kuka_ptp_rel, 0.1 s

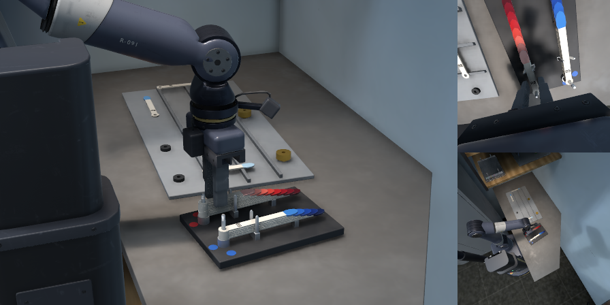R joints 97 -1 112 0 69 -14, 27 -265 840, -1 0 -100, -99 -13 1, 21. Torso joints 293. Base. Camera -954 25 1402, 86 -27 -43, -31 -95 -1

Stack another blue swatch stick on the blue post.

PTP_REL {A1 -0.07, A2 -0.25, A3 -0.33, A4 0.00, A5 0.57, A6 0.07}
GRIP(26.2)
